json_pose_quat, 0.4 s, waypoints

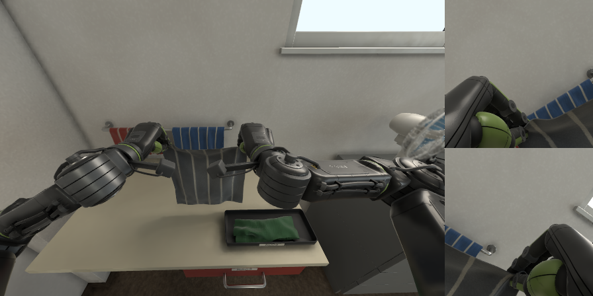R 480 -60 1134, 67 10 -74, 74 0 67, 0, tips 12 43 125, 21 52 126, 4 52 126, -13 47 122, -27 49 109. L 482 166 1136, 67 -8 -74, -74 0 -67, 0, tips 13 -43 124, 22 -49 125, 2 -48 125, -13 -47 122, -28 -49 109. Base. Head 0 34. Camera 113 -1 1379, 82 0 -57, 0 -100 0
{"right": {"position": [0.480, -0.060, 1.134], "rotation": [0.223, 0.645, 0.672, 0.288], "gripper": 0.000, "thumb": [0.012, 0.043, 0.125], "index": [0.021, 0.052, 0.126], "middle": [0.004, 0.052, 0.126], "ring": [-0.013, 0.047, 0.122], "little": [-0.027, 0.049, 0.109]}, "left": {"position": [0.482, 0.166, 1.136], "rotation": [0.229, -0.648, 0.670, -0.281], "gripper": 0.000, "thumb": [0.013, -0.043, 0.124], "index": [0.022, -0.049, 0.125], "middle": [0.002, -0.048, 0.125], "ring": [-0.013, -0.047, 0.122], "little": [-0.028, -0.049, 0.109]}, "base": [0.000, 0.000, 0.000], "head": [-0.002, 0.602]}

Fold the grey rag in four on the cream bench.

{"right": {"position": [0.478, -0.058, 1.136], "rotation": [0.224, 0.644, 0.672, 0.288], "thumb": [0.019, 0.073, 0.110], "index": [0.019, 0.032, 0.117], "middle": [0.005, 0.043, 0.121]}, "left": {"position": [0.479, 0.168, 1.137], "rotation": [0.230, -0.648, 0.669, -0.282], "thumb": [0.018, -0.071, 0.110], "index": [0.019, -0.032, 0.118], "middle": [0.005, -0.040, 0.121], "little": [-0.028, -0.050, 0.109]}, "base": [-0.053, 0.050, 0.000]}
